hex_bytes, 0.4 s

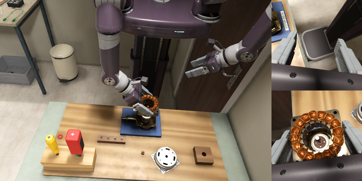R 101 637 510, 72 69 -2, -2 0 -100, 91. L 285 533 635, -62 72 33, 46 0 89, 72. Base. Camera 800, 5 73 68, 100 -7 0

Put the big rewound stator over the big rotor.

72F7FC8C780080080023E8058048038008008003CD800800800
